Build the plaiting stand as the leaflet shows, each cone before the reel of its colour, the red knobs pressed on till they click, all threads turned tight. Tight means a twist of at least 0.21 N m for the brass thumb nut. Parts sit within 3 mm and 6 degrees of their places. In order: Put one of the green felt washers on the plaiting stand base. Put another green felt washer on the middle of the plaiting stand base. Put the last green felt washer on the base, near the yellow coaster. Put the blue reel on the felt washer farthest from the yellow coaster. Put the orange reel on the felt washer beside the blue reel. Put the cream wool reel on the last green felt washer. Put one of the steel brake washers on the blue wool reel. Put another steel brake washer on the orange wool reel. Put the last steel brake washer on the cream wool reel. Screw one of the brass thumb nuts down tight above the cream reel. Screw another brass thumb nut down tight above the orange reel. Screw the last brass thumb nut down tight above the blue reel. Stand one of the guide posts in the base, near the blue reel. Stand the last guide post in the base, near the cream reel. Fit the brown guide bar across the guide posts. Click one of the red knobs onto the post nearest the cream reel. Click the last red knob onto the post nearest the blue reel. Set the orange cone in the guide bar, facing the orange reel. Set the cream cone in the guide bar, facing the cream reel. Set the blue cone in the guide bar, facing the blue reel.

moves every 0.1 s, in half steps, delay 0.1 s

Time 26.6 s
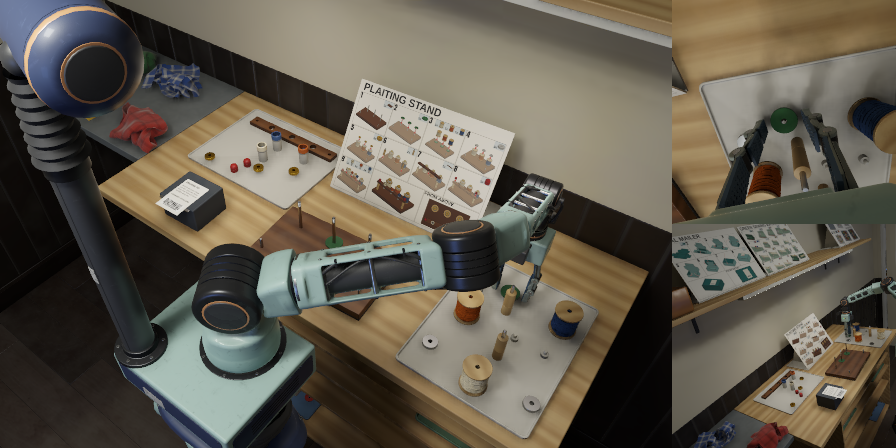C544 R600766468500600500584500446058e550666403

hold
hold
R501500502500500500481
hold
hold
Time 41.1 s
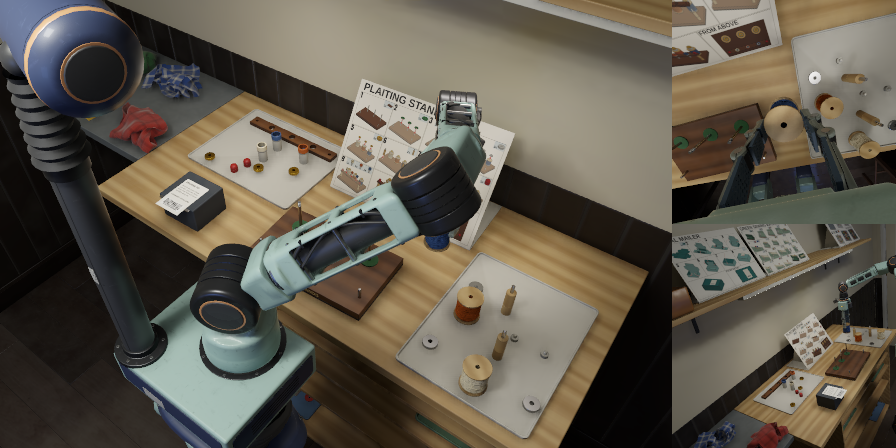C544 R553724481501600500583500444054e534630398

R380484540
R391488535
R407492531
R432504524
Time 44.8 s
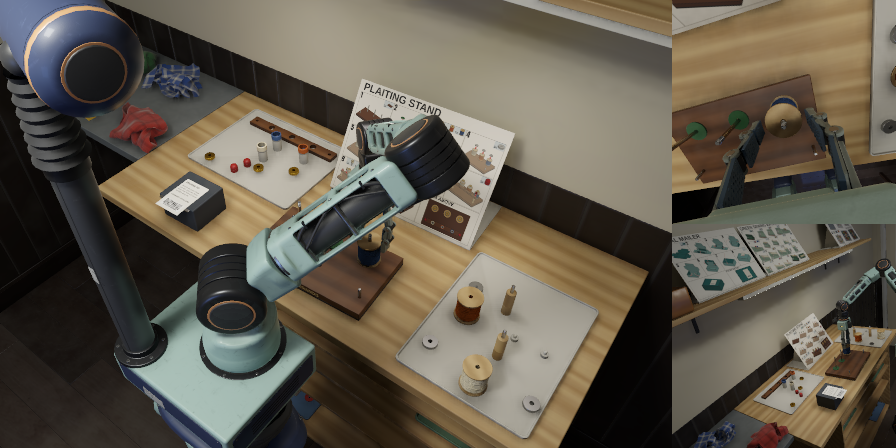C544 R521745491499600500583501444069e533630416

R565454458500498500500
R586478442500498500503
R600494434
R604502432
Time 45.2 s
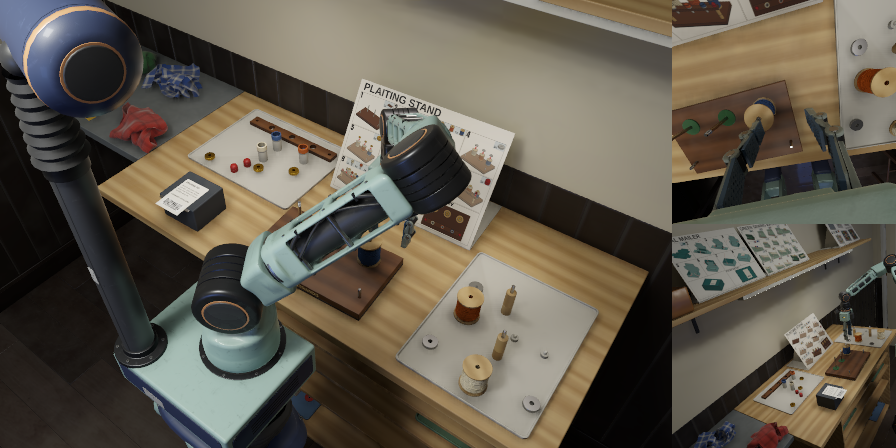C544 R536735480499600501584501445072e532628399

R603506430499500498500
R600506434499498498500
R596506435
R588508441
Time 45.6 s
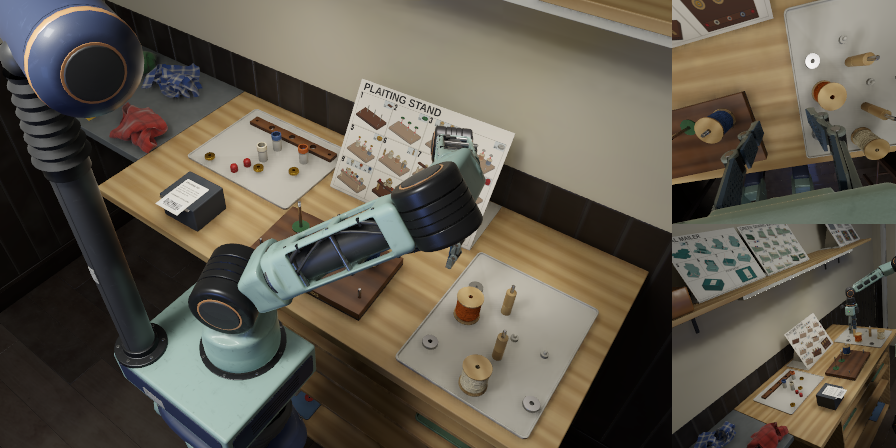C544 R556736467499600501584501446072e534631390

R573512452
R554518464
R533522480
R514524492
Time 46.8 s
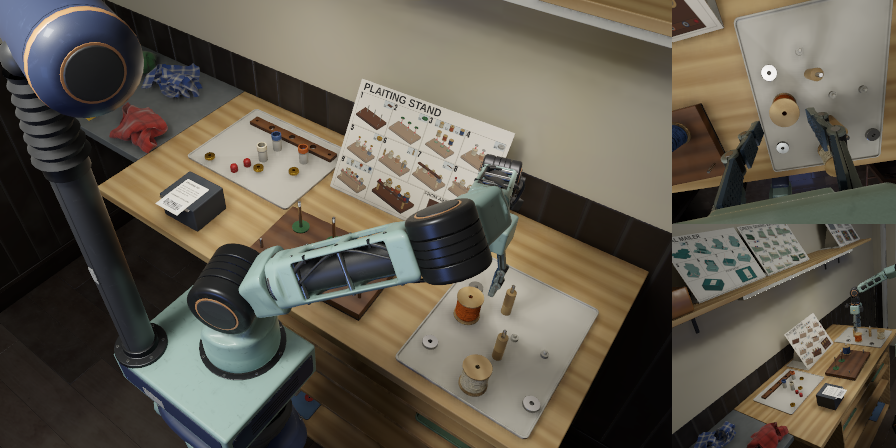C544 R574743455500600500584500446072e538639384

R502558499
R500546500
R498530501
R500514500
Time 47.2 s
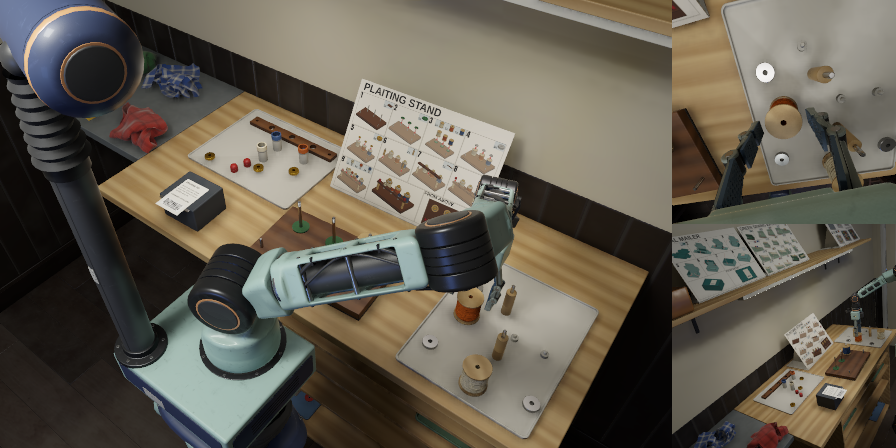C544 R574756455500600500584500446072e541645385

hold
hold
hold
R500498500500500500480
hold
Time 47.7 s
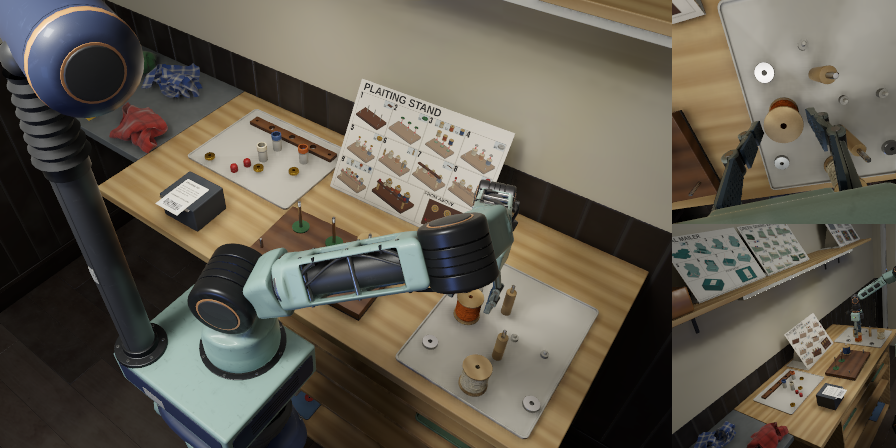C544 R574757455500600500584500446072e542645385

R500500500
hold
hold
hold
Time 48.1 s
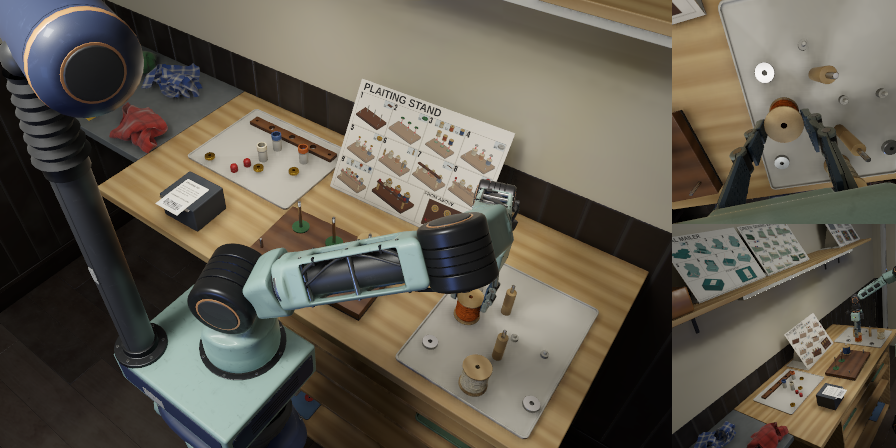C544 R574756455500600500584500446055e542645385

R500490500500500500494
R500472500
R498446501
R495422504
R476412515
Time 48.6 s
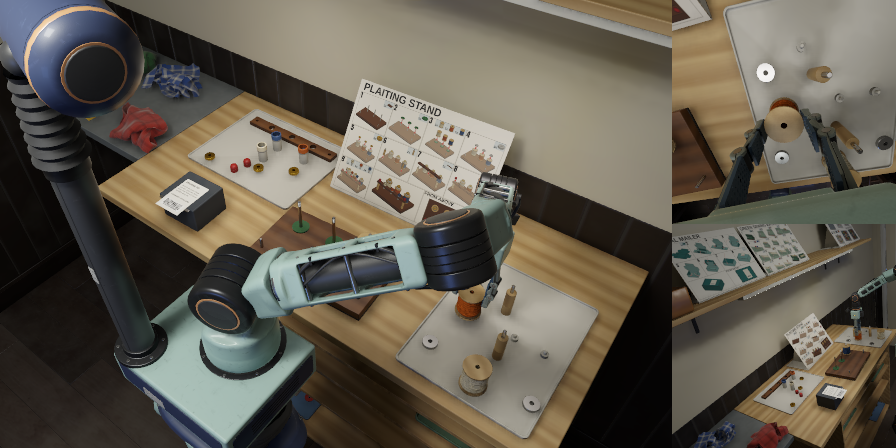C544 R574750455500600500584500446055e540642384

R449420533
R422438552
R407460563
R402474565
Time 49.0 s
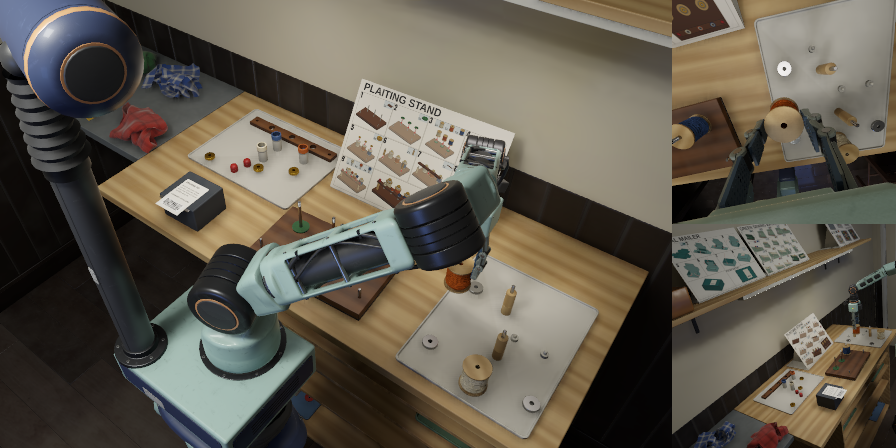C544 R564733462500600500584500446055e533631386

R399480569
R401480568e490480548
R400480566501502502500e489482550
R400478566e485482556
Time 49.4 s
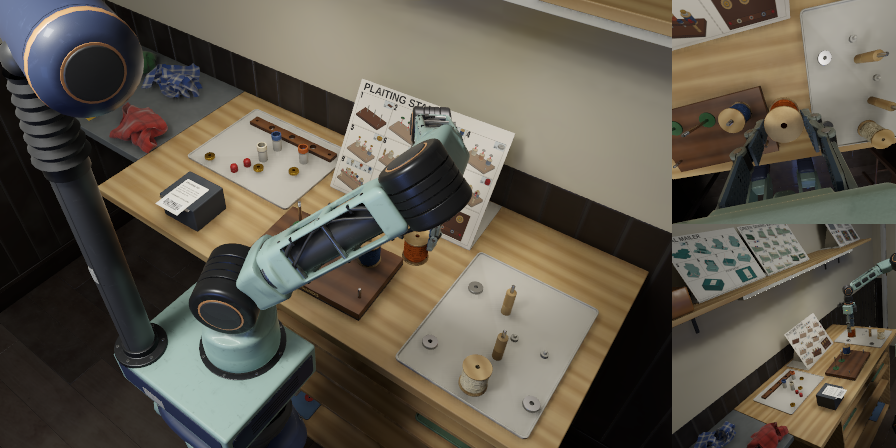C544 R542728476501600500584499446055e530625397

R399478569e483482562
R401480568e482486564
R402480565e480488565
R412484559e480494561
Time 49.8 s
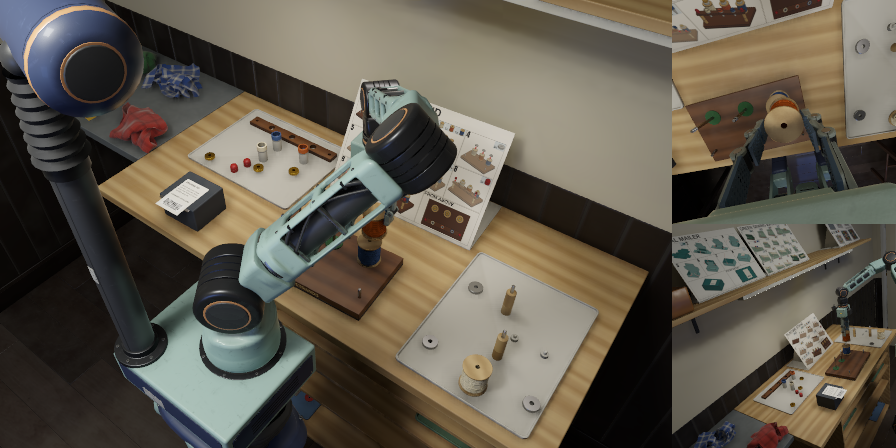C544 R517723493500600500583500445055e525620414

R425488549e481496553
R443496539e488500544
R460508528e495506535
R477516516
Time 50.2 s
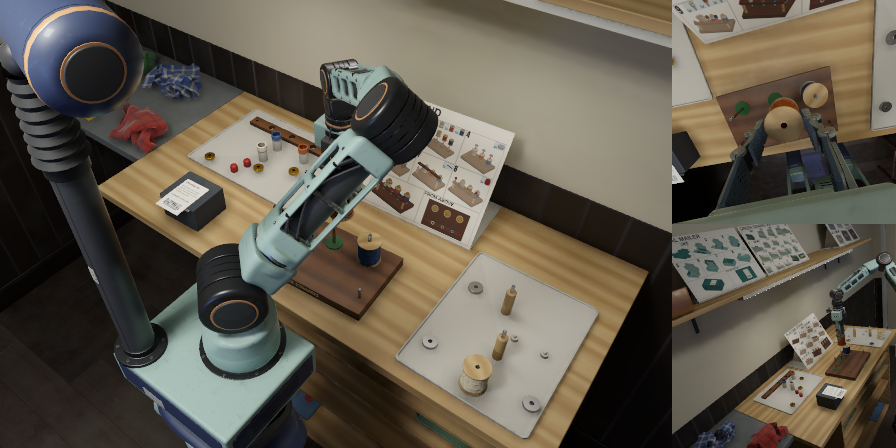C544 R503721502500600500584500445055e522619423

R490516507
R498510501
R500506500500502500500
hold
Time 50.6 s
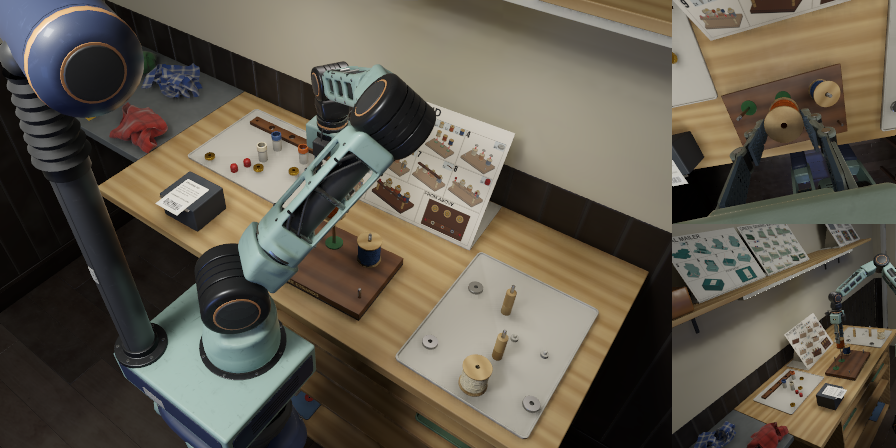C544 R500724504500600500584500445055e522621426

R500500500
hold
R500506500
R500516504
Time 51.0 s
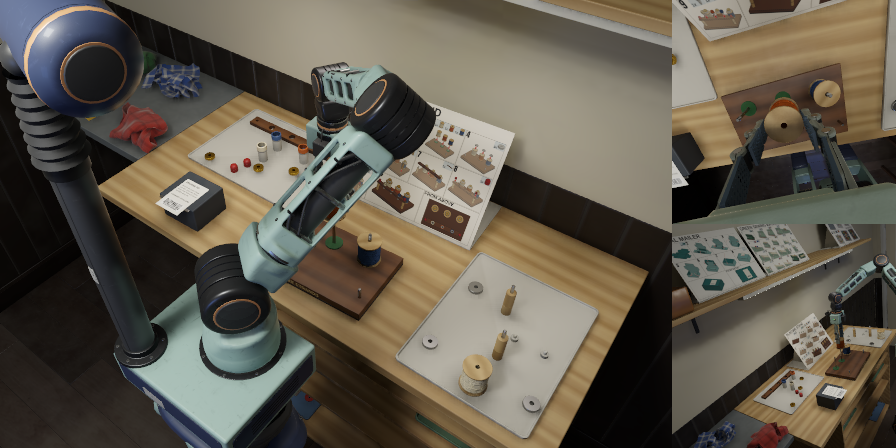C544 R500725504500600500583500444055e522621426

R500522504
R499520503
R498520501
R500528500502500499500
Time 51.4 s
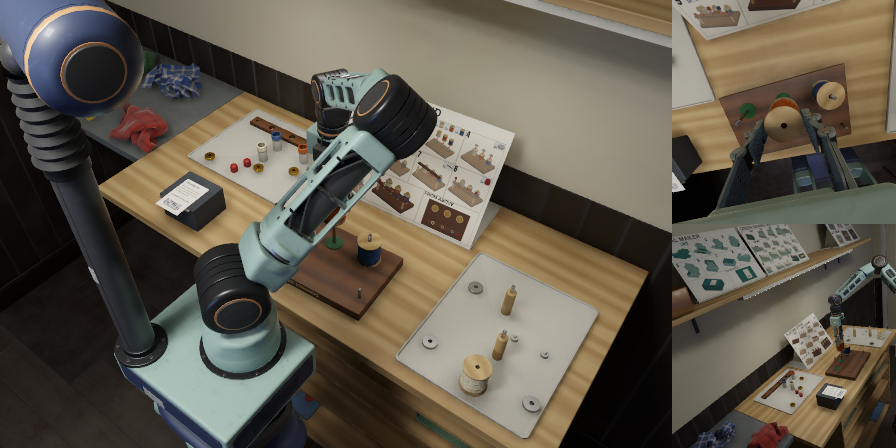C544 R500730505500600500583500444055e523623429

R500544500
R500562500
R500566500
R500560500
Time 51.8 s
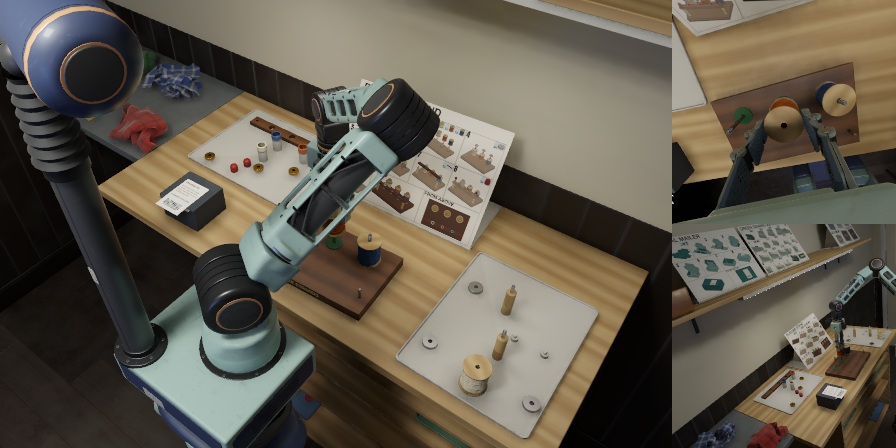C544 R500740505500600500583500444055e524626432

R500544500
R499530498
R500514500
R500504500
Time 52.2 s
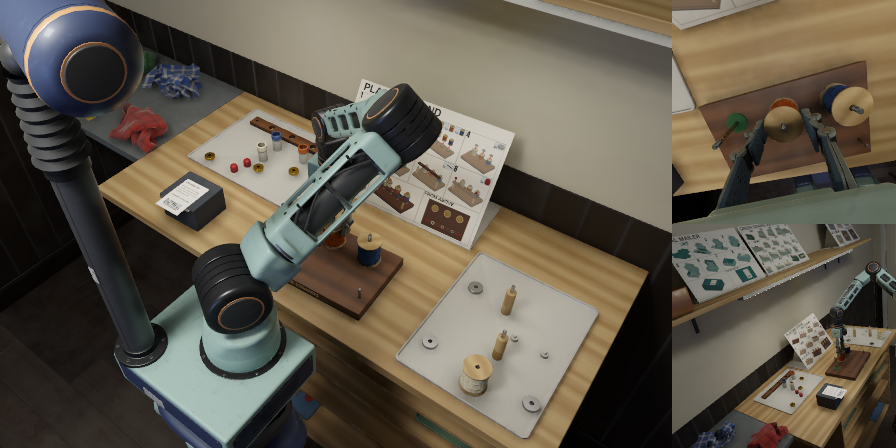C544 R500749505500600500583500444055e526631436

R500500500
hold
hold
R500500500500500500513
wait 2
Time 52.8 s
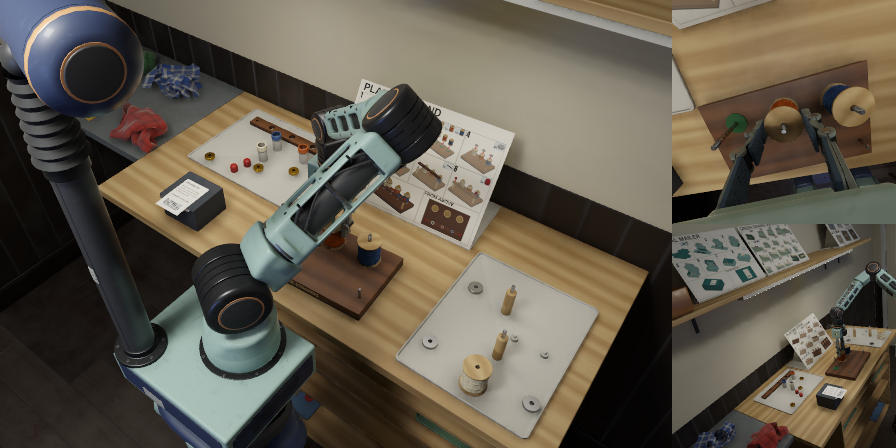C544 R500749505500600500583500444057e526631436

hold
R500488500
R502468499
R510448487
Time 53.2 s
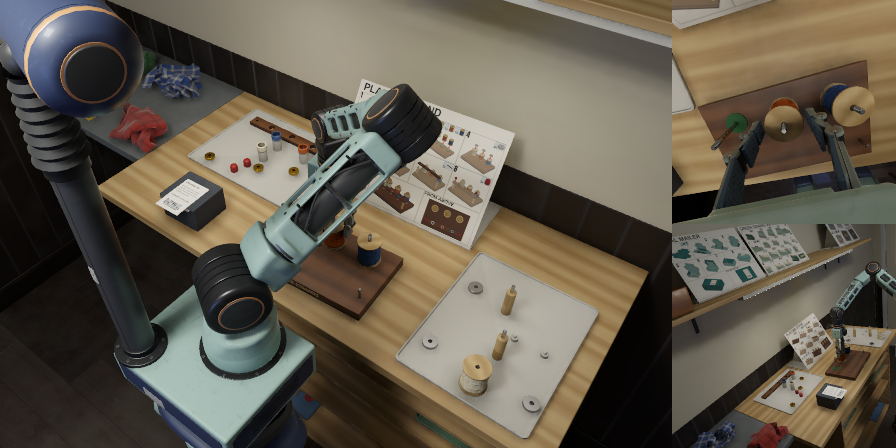C544 R500748505500600500583500444068e526630435

R525434468
R546444439
R566472414
R576496398498498501503
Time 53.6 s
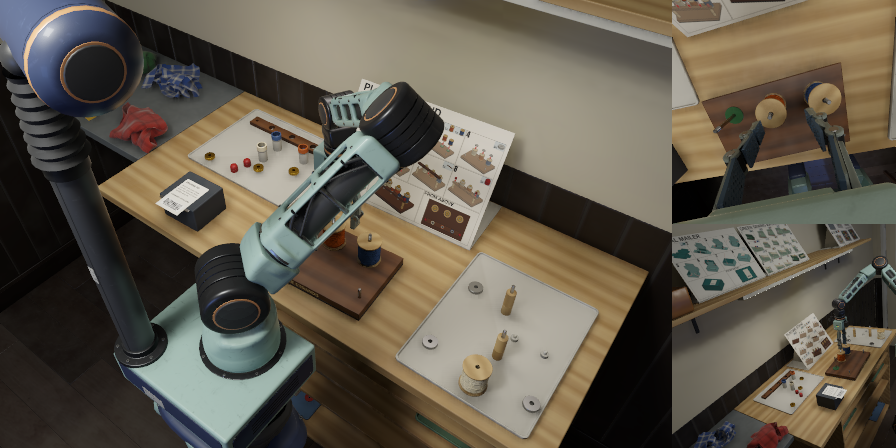C544 R505736498501600501583500444068e525623424

R581506394
R579508395
R580508392
R580508392
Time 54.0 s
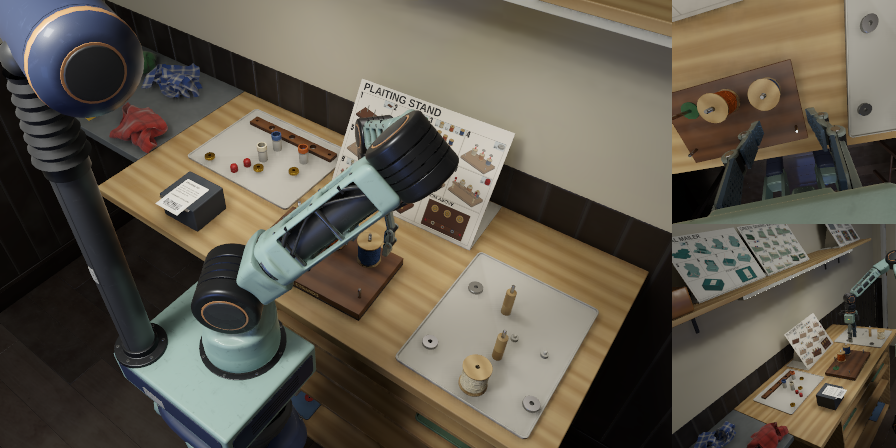C544 R522736476500600501584500445071e526620401

R581508394
R581508394e489514407
R581506394500498500500
R581506394
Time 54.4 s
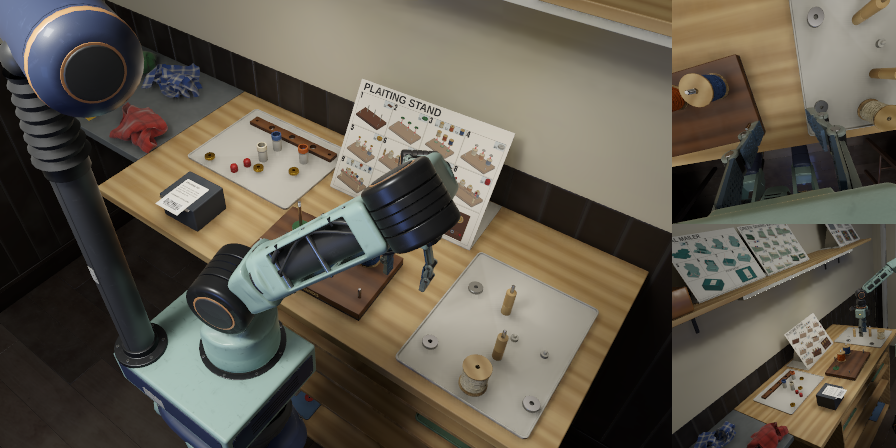C544 R542738450500600501584501445071e523623374

R581508394
R578508397
R577508400497500499500
R567510413
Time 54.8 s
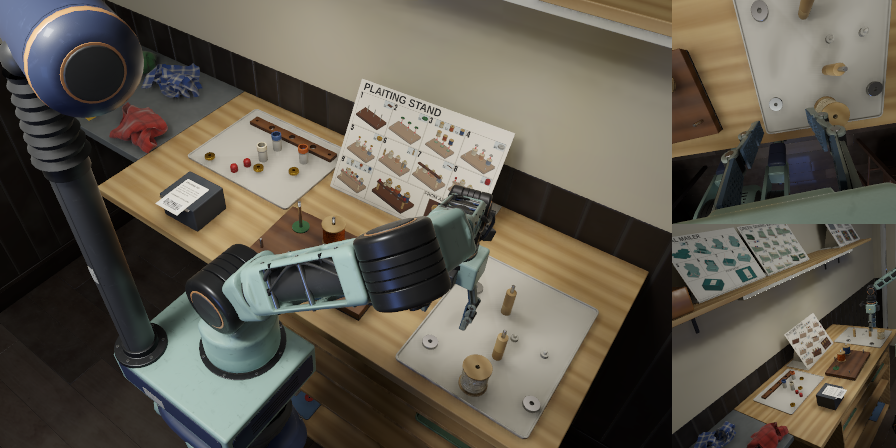C544 R558740429499600501584501446071e520627362

R555516429
R538522451
R520526474
R508520492
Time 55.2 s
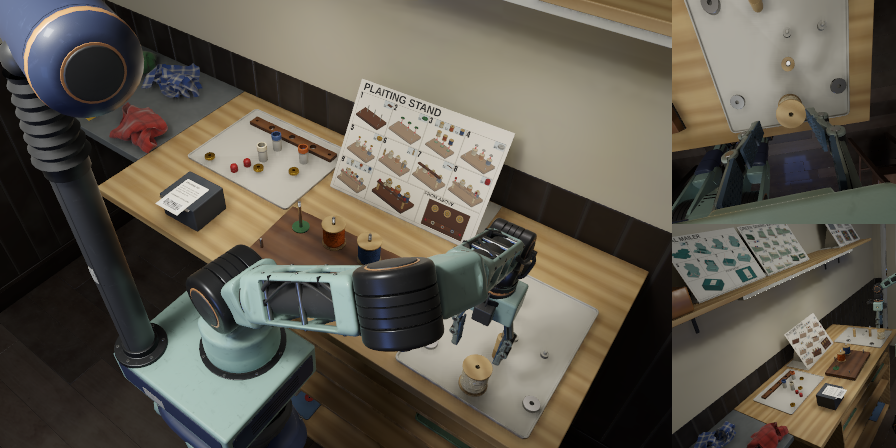C544 R570743413499600501584501446071e520632354

R502510499
R500502500499500498500
hold
hold
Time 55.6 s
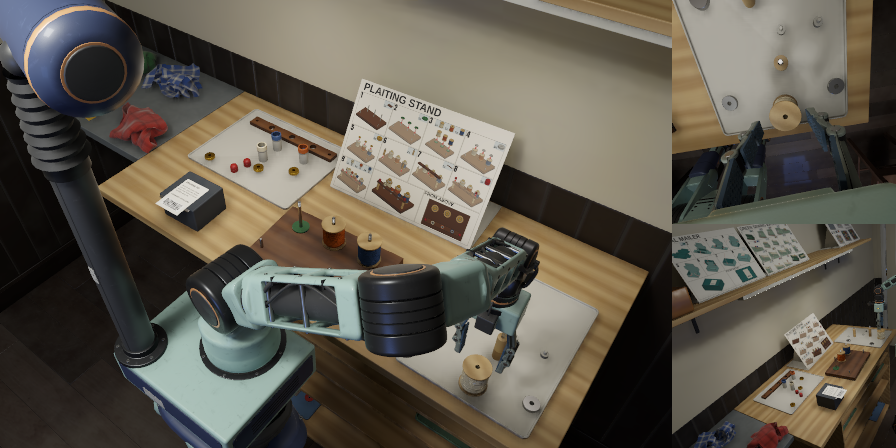C544 R571746412500600500584500446071e520633354

hold
R499516498
R500532496
R500542496
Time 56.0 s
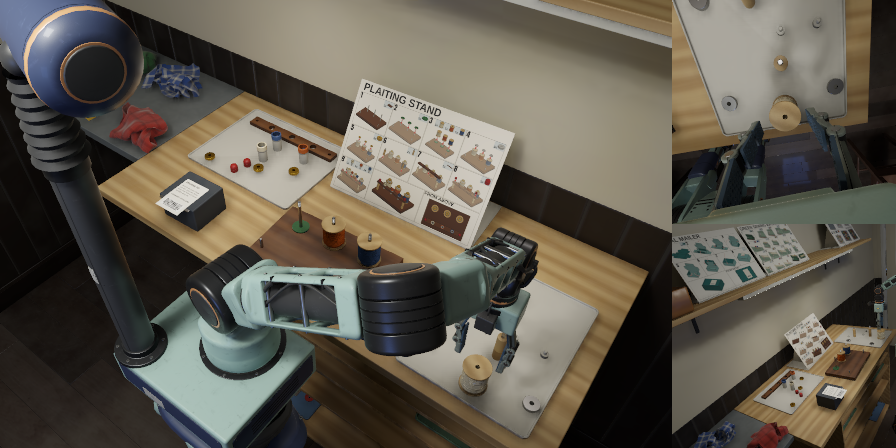C544 R570747412500600500584500446071e521634354

R499542498
R500532500
R500520500
R500510500
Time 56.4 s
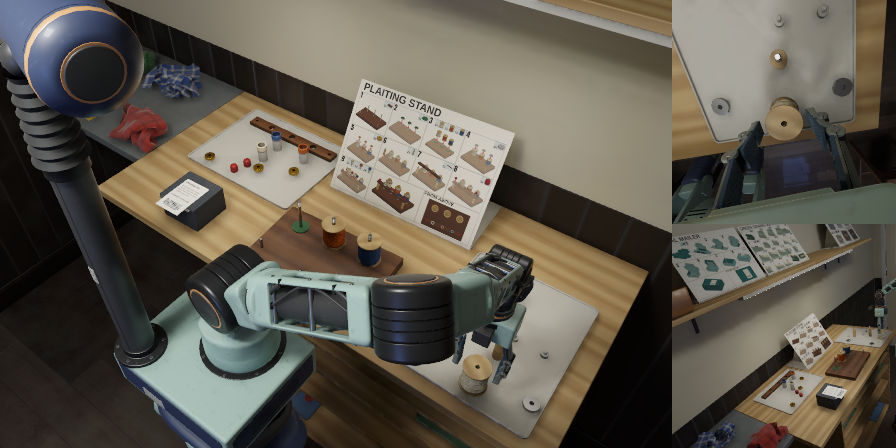C544 R571755411500600500584500446071e524638354

hold
hold
R500500500500500500480
hold
hold
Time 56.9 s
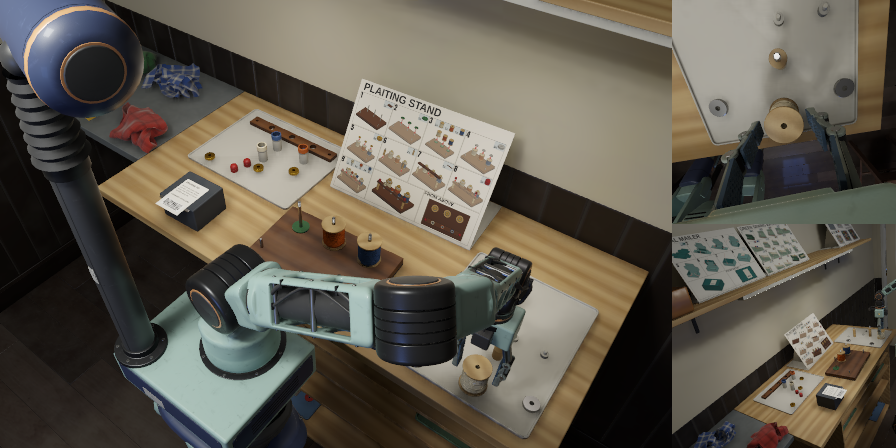C544 R571757412500600500584500446068e525639354

hold
hold
hold
R500496500500500500496
R498478501
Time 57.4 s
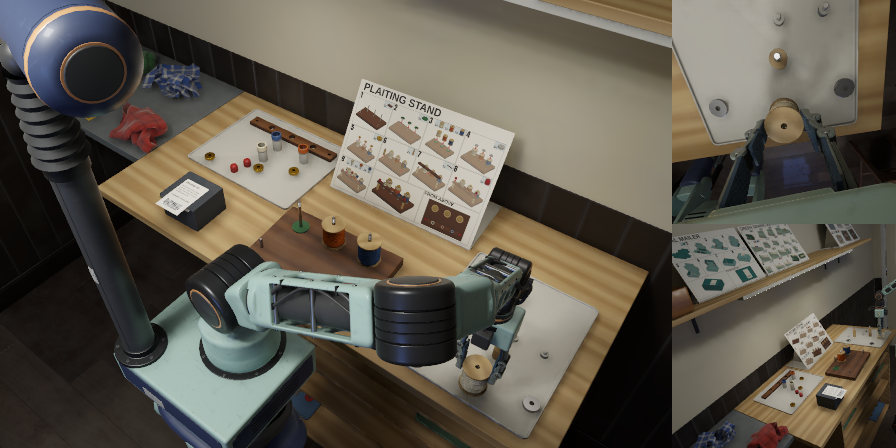C544 R571757412500600500584500446054e525639354

R494458507
R475440528
R455432552
R434446576
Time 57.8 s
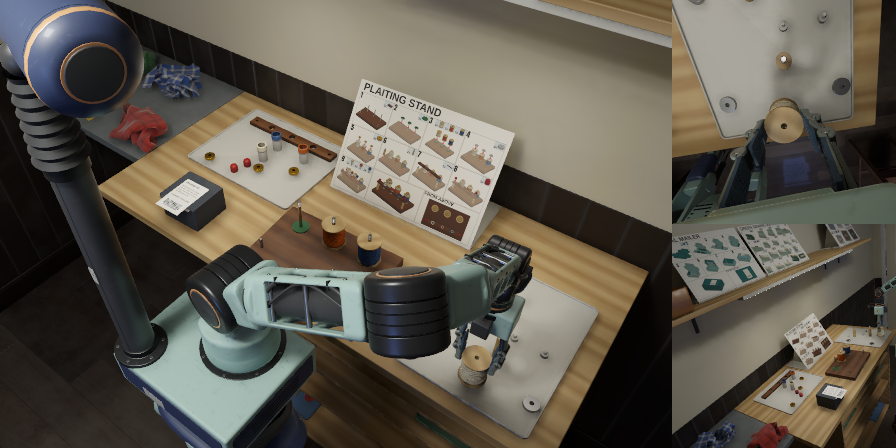C544 R567746416500600500584500446054e520631356

R420464593
R415476601
R413478602
R413476602
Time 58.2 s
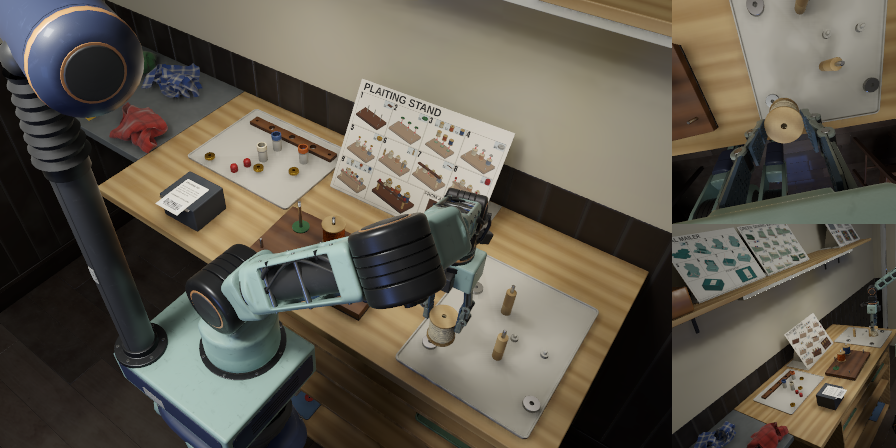C544 R550739436501600500584499446054e520622369

R413476602501502502500e510478570
R414478599e511484573
R414478599
R415476601
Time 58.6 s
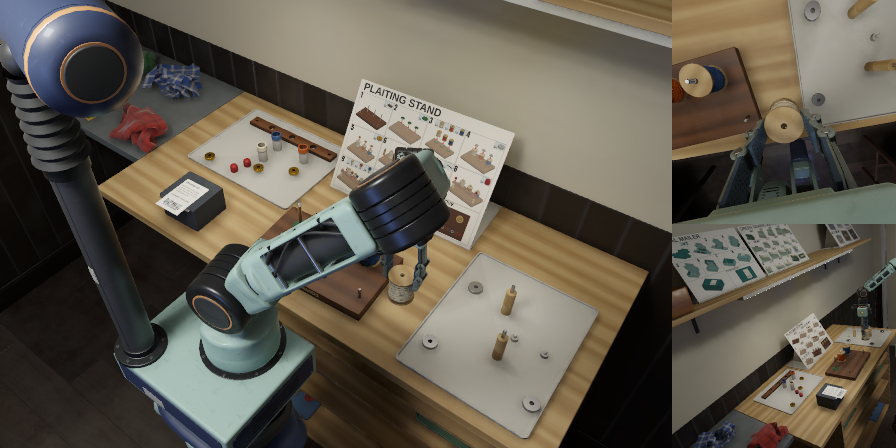C544 R533734455501600499584499445054e521618382

R415476601
R415478601
R415478601
R415476603
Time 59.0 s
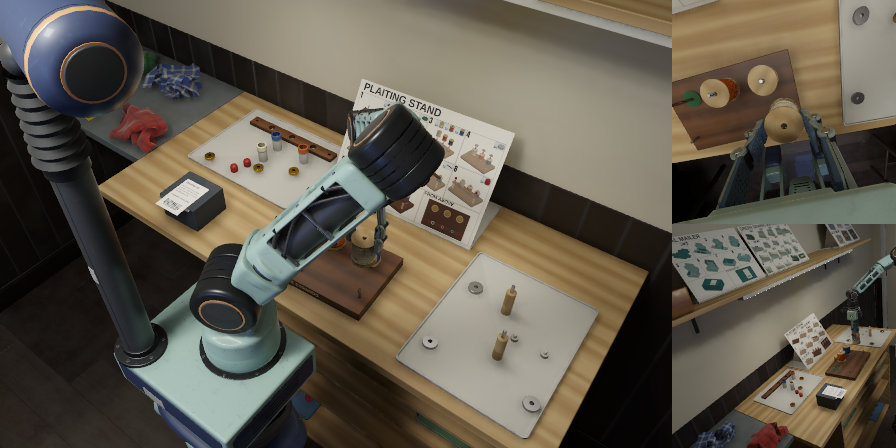C544 R514729477500600499584499445054e520615402

R416476600e492510594
R414478599e488514596
R417478596502502499500e480516595
R426482588e477516584
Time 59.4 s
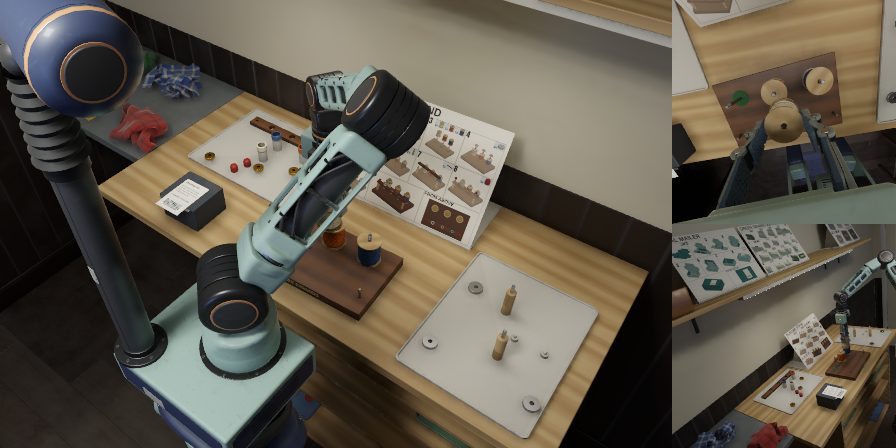C544 R495724499500600500584500445054e518616424

R435488577e477518575
R452500557e483518557
R468510537e488516540
R483516520e497512523
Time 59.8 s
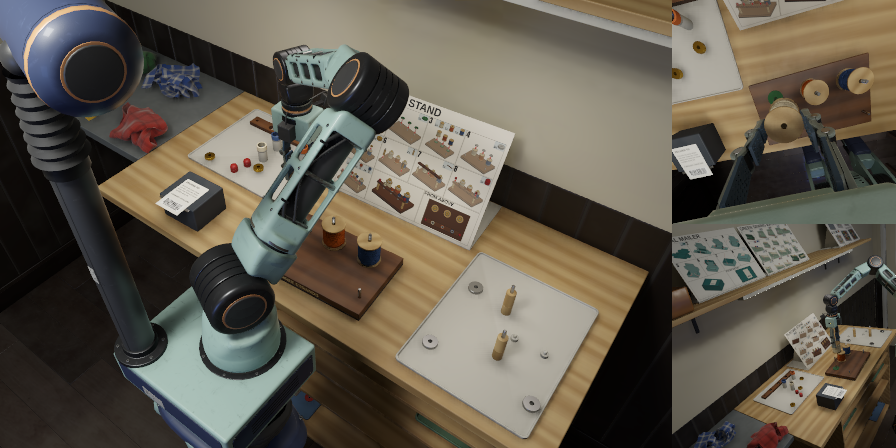C544 R480722516501600500583499445054e513621443

R496516506501500502500e501506508
Re503502501
hold
hold
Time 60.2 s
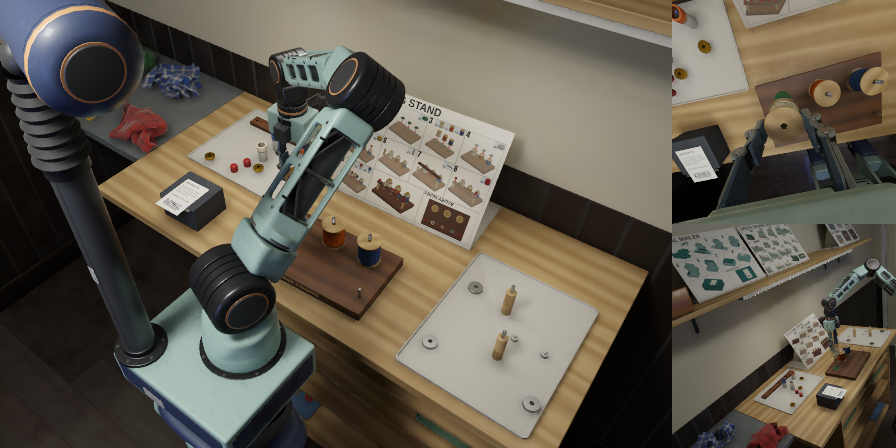C544 R479725518500600500583500445054e513622444

R500500500
R500502500
R500510504
R499520507502500499500
R500522506
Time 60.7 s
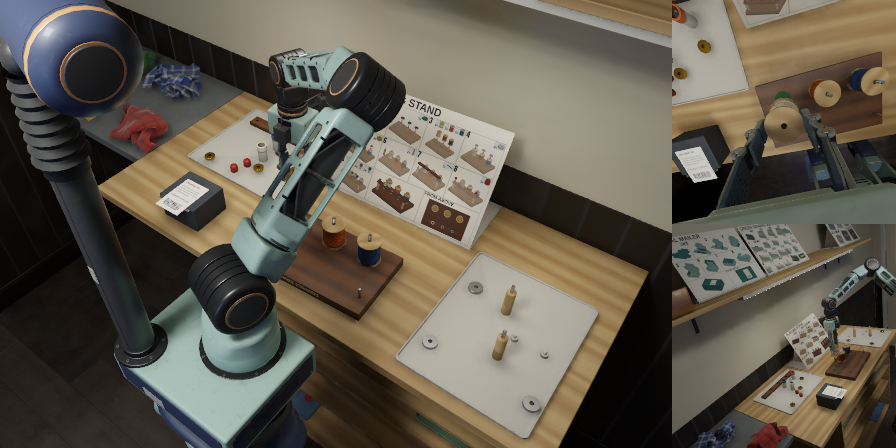C544 R479726519500600500583500445054e513623445

R501520502
R500524500
R500534500
R500552500e512528519
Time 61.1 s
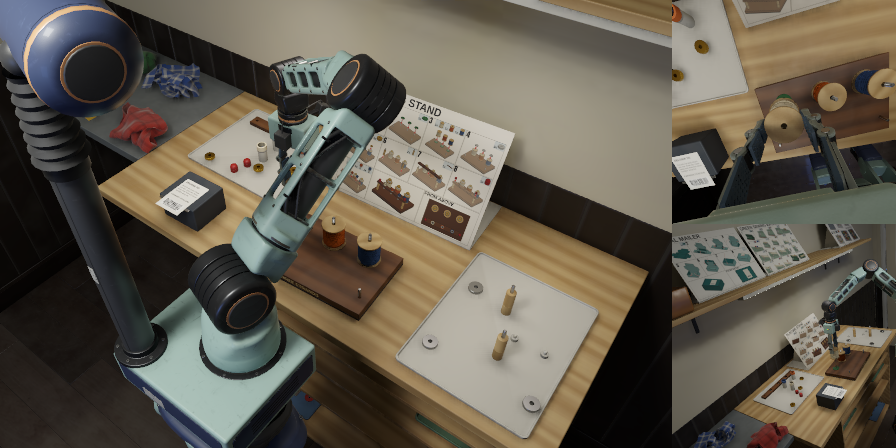C544 R479731519500600501583500445054e513625446

R500566500e525546524
R500568500e525550524
R500556500e522544517
R499538498e518536512
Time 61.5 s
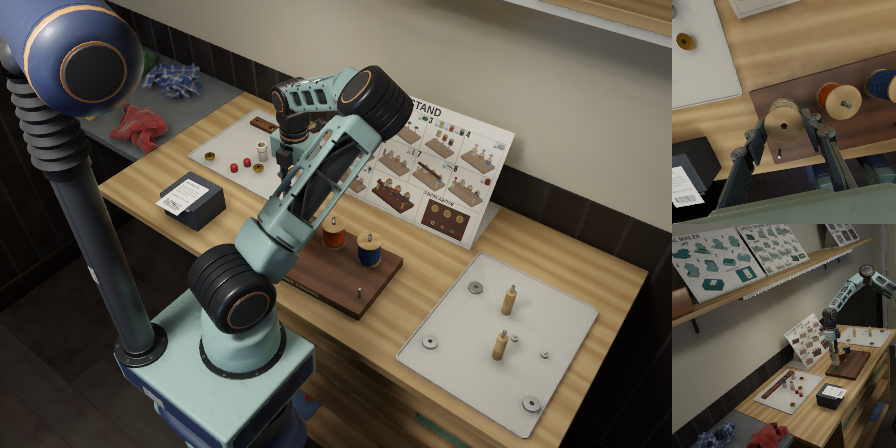C544 R479744519500600500583500445054e517633451

R500522500e516526506
R500510500
hold
hold
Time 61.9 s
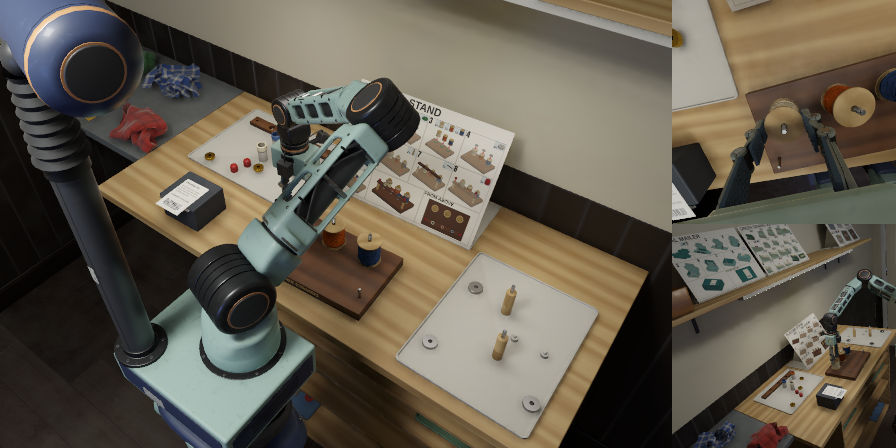C544 R479750519500600501583500445054e520639453

hold
R500500500500500500514
hold
hold
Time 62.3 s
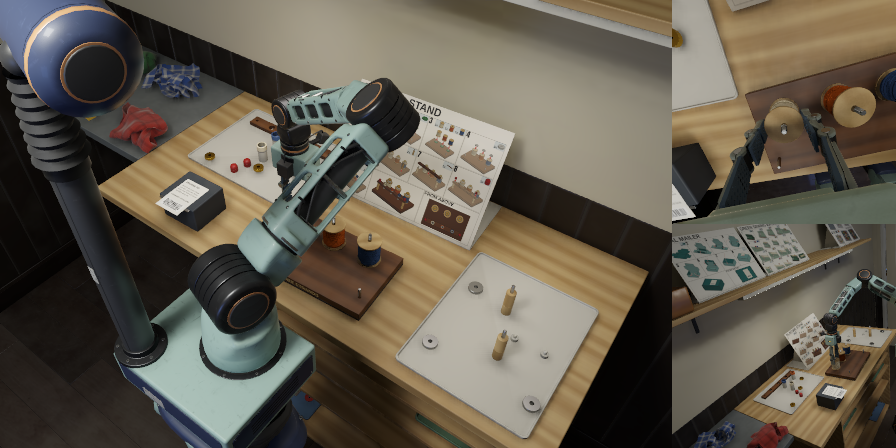C544 R479750519500600501583500445059e520639453

hold
hold
hold
R502488499
R502470499
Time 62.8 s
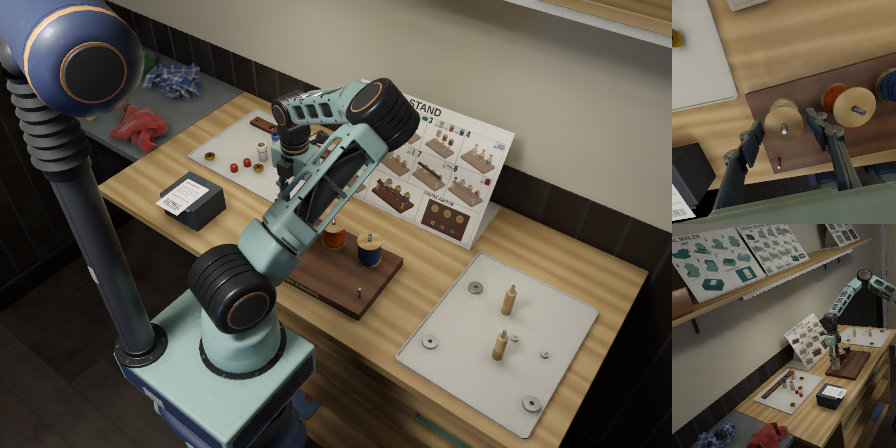C544 R479749519500600501583500445069e520639453

R509450490500504500500
R525434477500510500500
R547442452500518500500
R572466428498528501500
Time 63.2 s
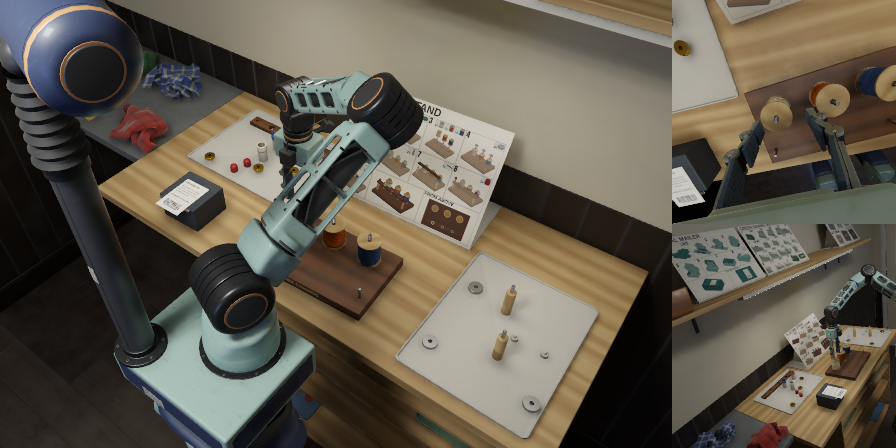C544 R483738516501600501580500440069e521633447

R585490414498534501478
R590500410498536501500
R589504408498536501500
R591504407498538501500
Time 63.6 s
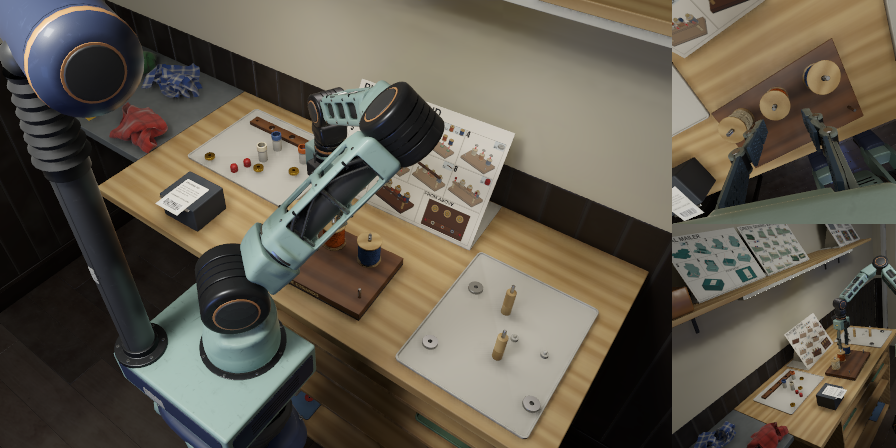C544 R504736495500600501560501420046e525623421

R591504407500538500500
R590504410500536500500
R590504410498536501500e497492415
R592504409497536499500e494496420
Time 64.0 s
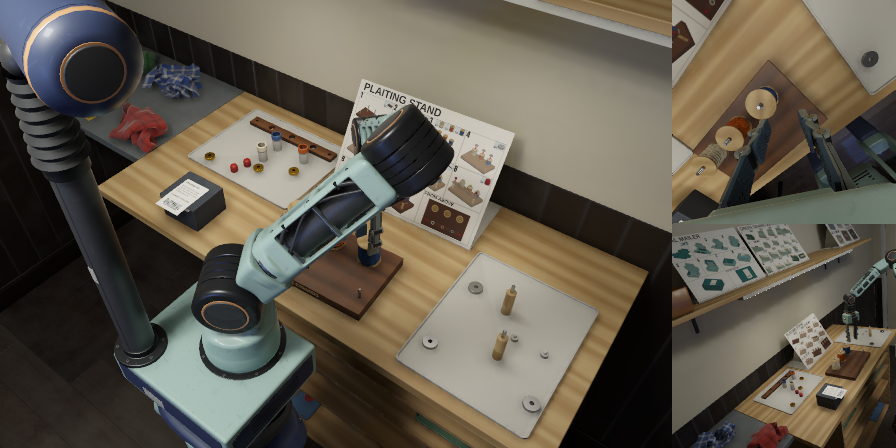C544 R521736477500600502539502408047e525619405

R588504411497534499500e489496429
R590504410497536499500
R591504412498536501500
R592504409498536501500
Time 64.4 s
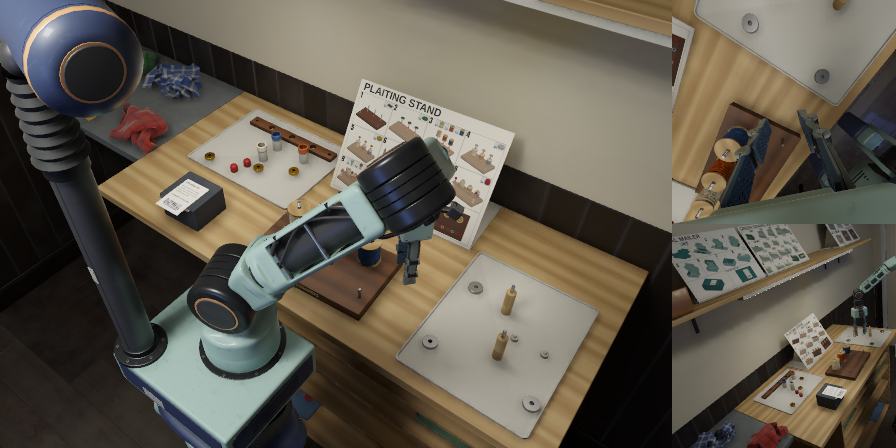C544 R541737458500600501513501401047e523618388

R590504410499536498500
R590504410499536498500
R588504411499536498500
R592506409497536499500
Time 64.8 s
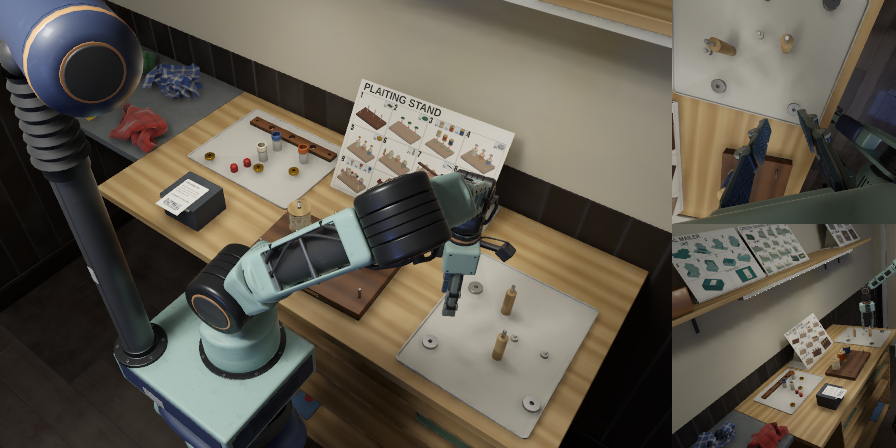C544 R563738435500600501482501402047e521621373

R591504412497534499500
R589504413499536498500
R590506410499536498500
R591510407497536499500
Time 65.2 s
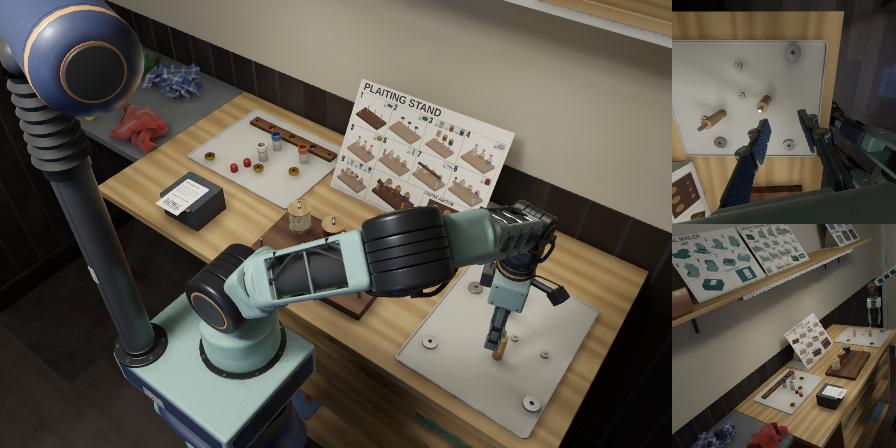C544 R580739418500600501459501409047e522625368

R581526420497532499500
R563552439499526498500
R539570464499516498500
R517574484
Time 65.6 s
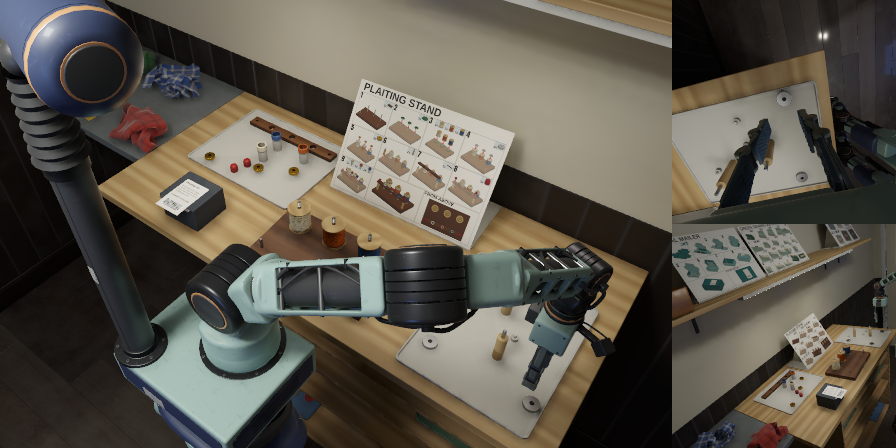C544 R596747402499600501440500420047e528635363

R506564498e519544488
R502544504e513538484
R501524502e507522491
R499510503
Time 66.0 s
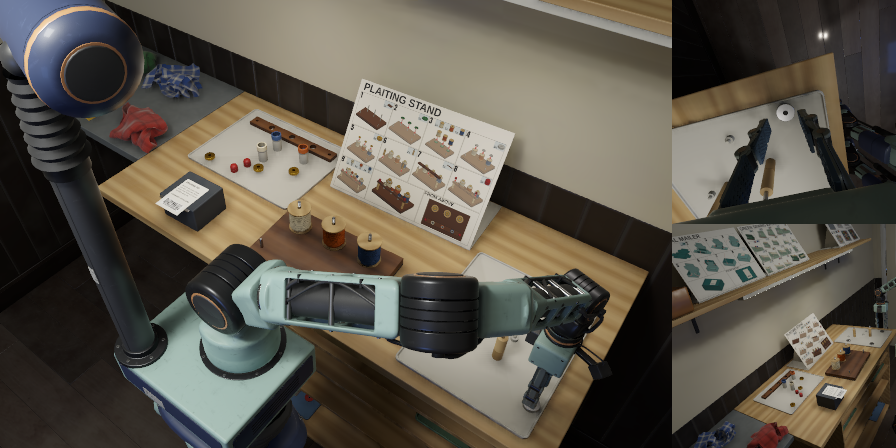C544 R597759401499600500439500420047e533645361

hold
hold
R500500500
R499506498
R500518496
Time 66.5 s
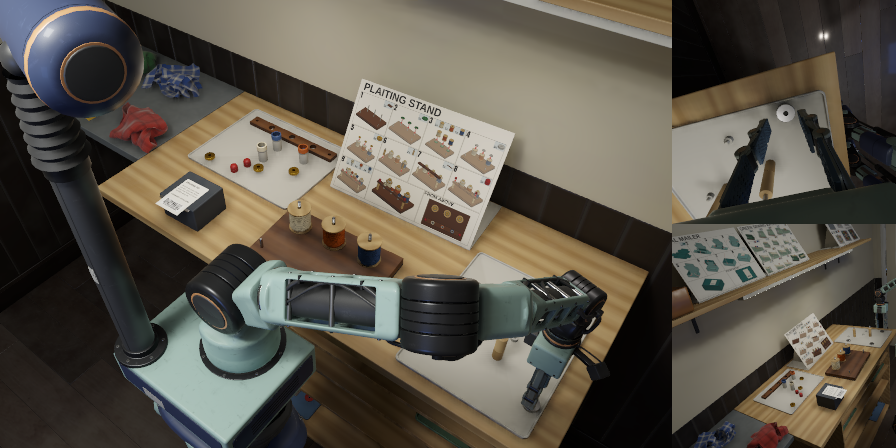C544 R597760401500600500440500420047e533646361

R500526494
R500528496
R499526498
R500520500
